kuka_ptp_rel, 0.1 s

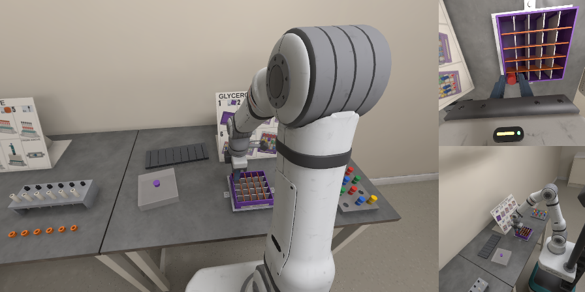R joints -3 14 127 0 40 94, 454 20 864, -1 0 -100, -100 2 1, 29. Torso joints 402. Base. Camera 6 140 1439, 73 -9 -68, -12 -99 0

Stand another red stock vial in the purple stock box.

PTP_REL {A1 1.10, A2 -1.40, A3 -0.32, A4 -0.01, A5 1.72, A6 -1.10}
